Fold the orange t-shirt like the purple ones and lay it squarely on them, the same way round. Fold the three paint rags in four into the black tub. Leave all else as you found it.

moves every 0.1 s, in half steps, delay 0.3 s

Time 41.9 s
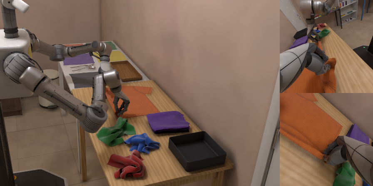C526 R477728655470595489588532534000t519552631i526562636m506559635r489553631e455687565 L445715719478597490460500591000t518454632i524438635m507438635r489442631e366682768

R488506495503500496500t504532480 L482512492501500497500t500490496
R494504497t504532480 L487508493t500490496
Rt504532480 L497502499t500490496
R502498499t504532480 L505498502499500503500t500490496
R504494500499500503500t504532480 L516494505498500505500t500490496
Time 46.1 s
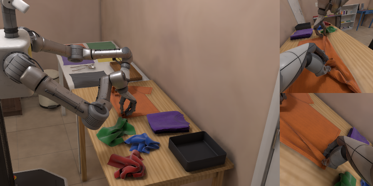C526 R488730659475596490590527534009t516537635i525562635m506563635r489563631e456685568 L472728730458589482461500592012t516463634i525435635m507434635r489434631e401676751

R514500504506500485500t499496500i500504500m500505500r500504500 L515502506506498485500t499503500i500496500m500496500r500496500
R514500504505500488500t500499500i500501500m500501500r500501500 L516502505506498485500t500501500i500499500m500499500r500499500
R516502505504500491500t499496500i500504500m500504500r500504500 L516502505507496487500t500503500i500497500m500497500r500497500
R516500505504500491500t499495500i500506500m500505500r500506500 L516500505507496487500t500501500i500499500m500499500r500499500
R516498505502500492500r500505500e505496504 L516500505505496488500t500503500i500497500m500497500r500497500
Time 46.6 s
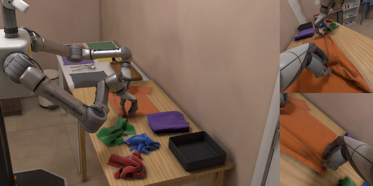C526 R492731661491599496593510535017t516534634i525567635m507567635r489568631e454688566 L476729732468594486460500592021t515468634i525431635m506431635r488430631e399676751

R516500505502500495500e506494506 L516500505505498488500t500501500i500499500m500499500r500499500
R516500505503500496500e504496507 L519498506505498488500t500503500i500498500m500498500r500498500
R515498506 L519498506505496488500t500501500i500499500m500499500r500499500
R514498504501500497500 L518498504506496490500t500502500i500498500m500498500r500498500
R514498504 L518498504506498490500i500499500m500499500r500499500
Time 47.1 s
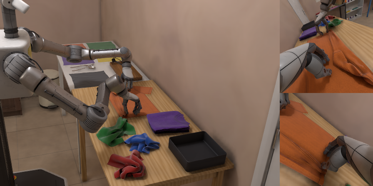C526 R497732662498600499593502536029t515528634i525574635m507573635r489574631e455688567 L482730734479597490457500590028t515471634i525427635m507427635r488426631e399677752

R515498503501500497500 L517498507504496491500t500502500i500498500m500498500r500498500
R516498505t500499500m500501500 L516498505504494491500t500501500i500499500m500499500r500499500
R516492505 L516492505504494491500t500503500i500498500m500498500r500498500
R519486506r500501500 L515484506505492493500t500501500i500499500m500499500r500499500
R520478507t500499500i500501500m500501500 L515476506505488493500t500503500i500497500m500497500r500497500
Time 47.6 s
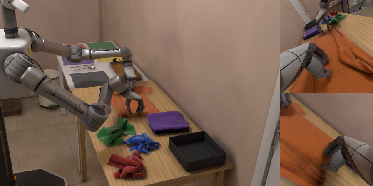C526 R502732664500600500593500536029t515528634i525574635m507573635r489574631e455687569 L488730736489599494454500589032t515474634i525425635m507425635r488424631e399677751

R520472507t500499500r500501500 L516470505505486493500t500501500i500499500m500499500r500499500
R519470506t500499500i500502500m500501500r500501500 L515466506505486493500t499503500i500497500m500497500r500497500
R519470506t500499500i500501500m500501500r500501500 L513464507505486493500t500501500i500499500m500499500r500499500
R514474504t500499500i500501500m500501500r500501500 L509470504503488494500t500503500i500497500m500497500r500497500
R508480502t500499500 L507476501502492495500
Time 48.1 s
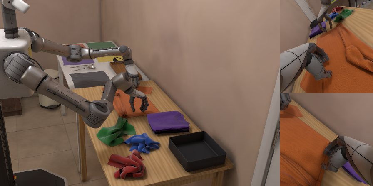C526 R507728666500600499593500536032t515527634i525575635m507575635r489575631e458684572 L493726738496600497446500584038t514476634i525422635m507422635r488421631e398676753

R505486502 L502486499
hold
hold
hold
L494494497499494498500
